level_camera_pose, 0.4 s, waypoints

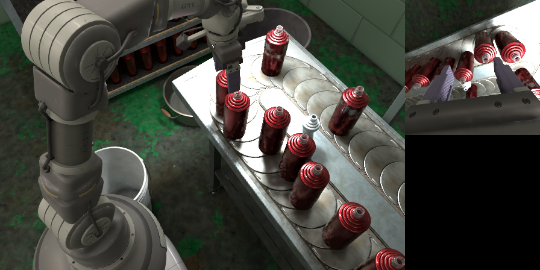R 47 654 589, 11 99 -4, -35 7 93, 72. Camera 1717, -2 84 54, 100 2 0
R512664397511599496465507593072

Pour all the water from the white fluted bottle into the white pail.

R525669400527595485498516599072
